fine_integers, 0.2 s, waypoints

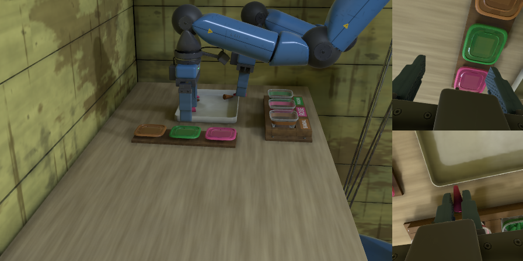R 473 -6 89, 13 0 -99, -3 -100 0, 16. L 600 215 107, 0 0 -100, 0 -100 0, 94. Base. Camera 444 1363 520, 11 -92 -38, -99 -12 -1
47309,-557,8859,31338,-406,2104,1619,60017,21535,10655,31373,-72,-25,9384,0,0,0

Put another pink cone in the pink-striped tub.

38001,-1288,8774,31278,-1124,2200,1484,59997,21527,10648,31388,-192,11,9383,46,-27,-6
